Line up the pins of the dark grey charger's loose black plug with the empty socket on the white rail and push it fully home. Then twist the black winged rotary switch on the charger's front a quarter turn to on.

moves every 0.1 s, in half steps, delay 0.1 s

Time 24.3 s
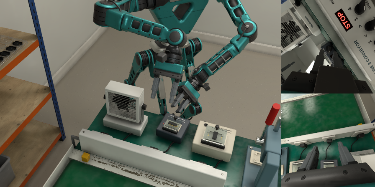C542 R519684443478579443406500535054e467638511 L538739488442524422565571474022e622685562

L488512476499510498500e480510499
L491508480500506500500
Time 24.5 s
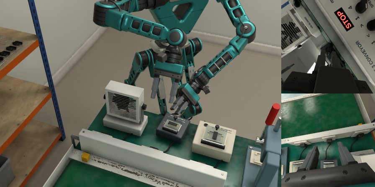C542 R519684443478579442406500535054e467637511 L537740485439524425564571470018e620686562

L491506487
L494504492
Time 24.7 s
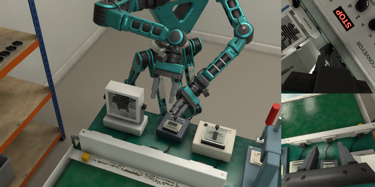C542 R519684443478579442406500535054e467637511 L535742482437524426564571469018e617688562

hold
hold
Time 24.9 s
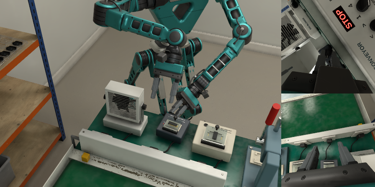C542 R519684443478579442406500535054e467637511 L535742482437524426564571469018e617688562

L500500500500500500482
hold
hold
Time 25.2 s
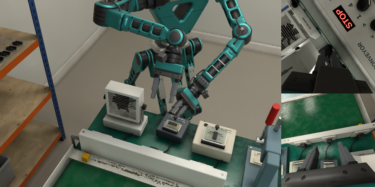C542 R519684443478579443406500535054e467637511 L535742482437524426564571469018e617688562

hold
hold
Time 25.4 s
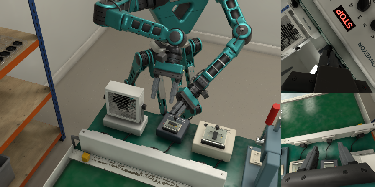C542 R519684443478579442406500535054e467637511 L535742482437524426563571469008e616688562

hold
hold
L502502499498500494500
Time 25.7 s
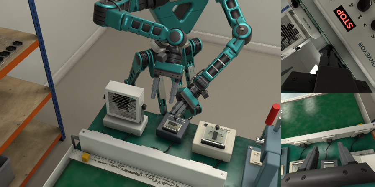C542 R519684443478579442406500535054e467637511 L535742482437524426563571469007e616688562

L502502499494500487500
L500500500491500480500
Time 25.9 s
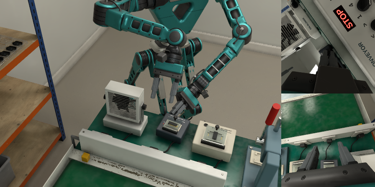C542 R519684443478579442406500535054e467637511 L535742482437525426565568468007e616687561

L500500500487500475500
L500500500484500470500
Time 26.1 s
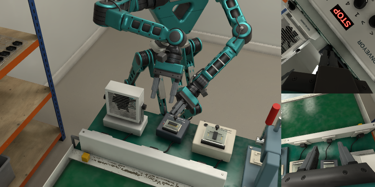C542 R519684443478579443406500535054e467637511 L535742482440527425571561465007e615684559

L500500500483500468500e486478488
L500500500483500468500e491490494
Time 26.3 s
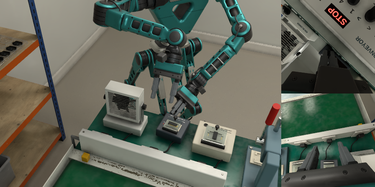C542 R519684443478579442406500535054e467637511 L535742482442529424576553463007e614682558

L500500500483500465500e492496496
L498500501483500465500e491498497
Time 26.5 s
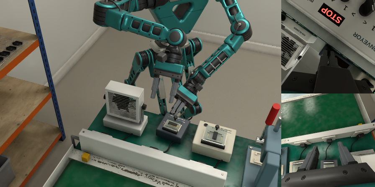C542 R519684443478579442406500535054e467637511 L535742482446531422582541460007e613680557

L498500501482500467500e492498499
L498500501482500467500e489502498
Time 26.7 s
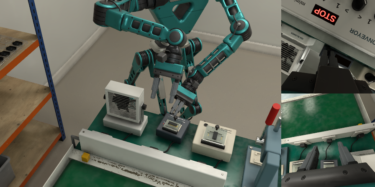C542 R519684443478579442406500535054e467637511 L535742482451533419587523457007e612680557

L498500501483500465500e490506500
L498500501482500467500e492512503
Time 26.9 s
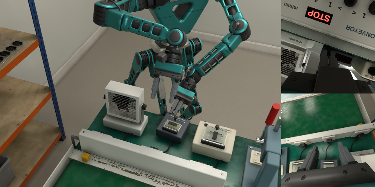C542 R519684443478579443406500535054e467637511 L534742482456534417589508456007e611680557

L498500501483500468500e491516504
L497500502483500465500e492518506
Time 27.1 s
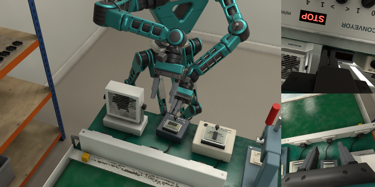C542 R519684443478579442406500535054e467638511 L534742482459534415590497456007e610681557

L497500502483500465500e490522507
L497500502482500467500e492524510
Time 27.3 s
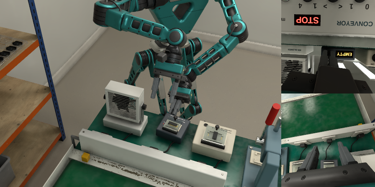C542 R519684443478579443406500535054e467637511 L534742482465533412588479457007e609684558

L497500502483502465500e490526510
L497500502483502465500e490524510
